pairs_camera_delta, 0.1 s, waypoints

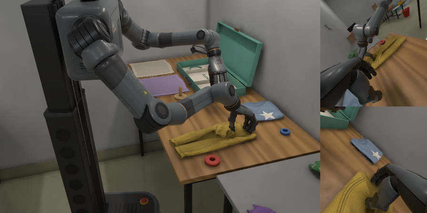R 335 92 1255, 1 88 47, 94 -17 29, 45, tips 17 16 123, 26 77 125, 6 77 124, -15 78 121. L 253 -95 1382, 5 88 48, -23 -46 86, 44, tips 17 -17 123, 26 -77 125, 6 -77 125, -15 -77 121. Base. Camera 725, -5 -87 -48

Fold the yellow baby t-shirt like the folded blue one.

R: position x=+0 y=+1 z=+0 grip=-1 thumb thumb_x=+0 thumb_y=-1 thumb_z=+0 index index_x=+0 index_y=+0 index_z=+1 middle middle_x=+0 middle_y=+0 middle_z=+0 ring ring_x=+0 ring_y=+0 ring_z=+0 | L: position x=+1 y=+0 z=+0 rotation rx=+0.3 ry=-0.1 rz=+0.2 grip=+1 thumb thumb_x=+0 thumb_y=+1 thumb_z=+0 index index_x=+0 index_y=+0 index_z=+0 middle middle_x=+0 middle_y=+0 middle_z=+0 ring ring_x=+0 ring_y=+0 ring_z=+0 | base forward=+0 left=+0 turn_left=+0.0
